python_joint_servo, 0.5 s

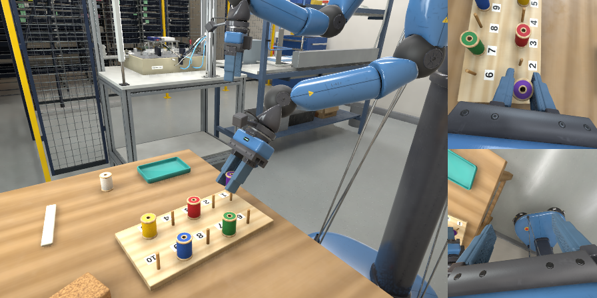R joints -34 29 79 0 -105 -146, 520 84 251, 4 3 -100, 0 -100 -3, 94. L joints 19 -8 85 -24 -45 -139, 448 412 63, 42 45 -79, 74 -68 0, 29. Torso joints 845. Camera 315 986 409, 22 -89 -41, -97 -26 3
right.servo_j([-0.598, 0.503, 1.387, 0.001, -1.838, -2.545])
right.gripper.move(0.094)
left.servo_j([0.335, -0.133, 1.481, -0.422, -0.788, -2.435])
left.gripper.move(0.029)
torso.move(0.845)

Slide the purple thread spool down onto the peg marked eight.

right.servo_j([-0.599, 0.505, 1.384, 0.000, -1.837, -2.545])
left.servo_j([0.467, -0.102, 1.598, -0.306, -0.892, -2.631])
left.gripper.move(0.000)
